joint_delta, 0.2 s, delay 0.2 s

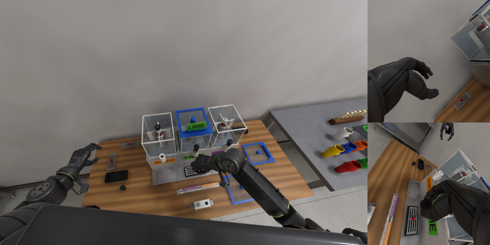R joints 2 32 -37 124 45 -71 -30, 318 -53 244, 0 0 -100, 24 97 1, 23, tips 12 22 104, 20 57 106, 5 58 105, -9 36 47, -18 35 43. L joints -62 40 30 124 145 3 -97, 333 416 315, 56 0 -83, -83 1 -56, 34, tips 13 -16 105, 20 -62 105, 5 -63 105, -8 -34 55, -18 -33 50. Torso joints 911. Base. Head 5 52. Camera 125 7 848, 62 5 -79, 8 -100 0

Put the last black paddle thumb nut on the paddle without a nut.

R768618435473761480504485t502514496i499492498m500494498r500500500l500500500 L500500500500500500500501t500500500m500500500r500500499l500500500 B500500500
